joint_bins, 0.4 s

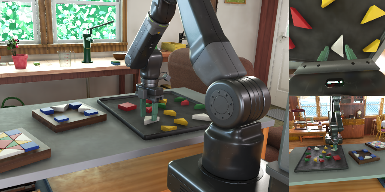R joints -6 43 97 0 40 -97, 517 -15 893, 0 0 -100, -97 -22 0, 53. Torso joints 496. Base. Camera -445 547 1278, 84 -47 -26, -48 -87 2

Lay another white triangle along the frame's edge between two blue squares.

128 128 128 127 127 129 84 128 128 128 128
